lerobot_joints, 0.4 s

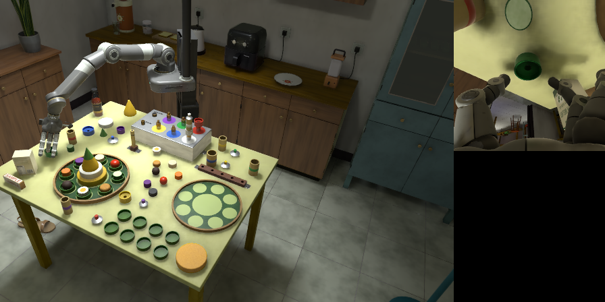R joints -29 70 6 52 -32 49 -60, 767 403 918, 31 5 -95, 0 100 6, 77, tips 0 -51 176, 30 124 157, 0 49 178, -30 125 157. Torso joints 870. Base. Camera 342 2164 2133, -27 -75 -60, -96 28 8
{"j1.pos": -29.2, "j2.pos": 69.9, "j3.pos": 6.3, "j4.pos": 51.8, "j5.pos": -31.5, "j6.pos": 49.5, "j7.pos": -59.9, "grip.pos": 51, "thumb_x.pos": 0.0, "thumb_y.pos": -51.4, "thumb_z.pos": 175.8, "index_x.pos": 30.3, "index_y.pos": 124.2, "index_z.pos": 156.8, "middle_x.pos": 0.0, "middle_y.pos": 49.4, "middle_z.pos": 177.8, "ring_x.pos": -30.3, "ring_y.pos": 124.9, "ring_z.pos": 156.9, "t1.pos": 870.4, "forward.pos": 0.0, "left.pos": 0.0, "turn_left.pos": 0.0}

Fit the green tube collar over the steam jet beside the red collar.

{"j1.pos": -29.2, "j2.pos": 71.7, "j3.pos": 6.2, "j4.pos": 51.3, "j5.pos": -31.4, "j6.pos": 47.9, "j7.pos": -59.1, "grip.pos": 46, "thumb_x.pos": 0.0, "thumb_y.pos": -47.4, "thumb_z.pos": 175.8, "index_x.pos": 30.3, "index_y.pos": 123.2, "index_z.pos": 158.8, "middle_x.pos": 0.0, "middle_y.pos": 43.4, "middle_z.pos": 177.8, "ring_x.pos": -30.3, "ring_y.pos": 123.9, "ring_z.pos": 157.9, "t1.pos": 870.4, "forward.pos": 0.3, "left.pos": 0.0, "turn_left.pos": 0.0}
